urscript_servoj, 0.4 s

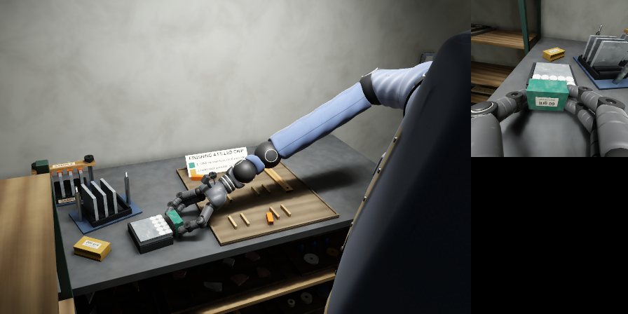R joints 59 66 -97 111 -2 5 148, 717 -200 893, 46 76 -46, 86 -51 2, 62, tips 0 -47 176, 15 37 177, -15 37 178. Torso joints 818. Camera 96 611 1654, 42 -78 -46, -87 -49 5
servoj([1.0238, 1.1479, -1.6996, 1.9294, -0.0413, 0.0808, 2.5883])
rq_move(152)
set_thumb([0.000, -0.047, 0.176])
set_index([0.015, 0.037, 0.177])
set_middle([-0.015, 0.037, 0.178])
set_torso([0.818])

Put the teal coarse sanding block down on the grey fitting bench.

servoj([0.9997, 1.2348, -1.6924, 1.9558, -0.0377, 0.1388, 2.5620])
rq_move(177)
set_thumb([0.000, -0.026, 0.172])
set_index([0.015, 0.020, 0.174])
set_middle([-0.015, 0.023, 0.175])
